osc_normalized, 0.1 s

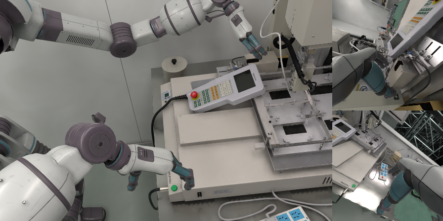R 539 -366 1091, 1 -1 -100, 100 0 1, 119, tips 21 -14 152, 30 130 154, 6 130 155. L 955 257 1000, 63 -11 -77, -2 99 -15, 88, tips 22 -4 153, 34 -112 155, 9 -112 155. Camera 603 -809 1835, -3 68 -73, 99 -6 -10

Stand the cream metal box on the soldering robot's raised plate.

[0.001, 0.002, 0.000, 0.000, 0.000, 0.001, -1.00, 0.000, 0.000, 0.000, 0.000, 0.000, 0.000, 0.000, 0.000, 0.000, -0.104, 0.000, 0.061, 0.010, -0.030, 0.046, -0.48, 0.000, 0.000, 0.000, 0.000, 0.000, 0.000, 0.000, 0.000, 0.000]
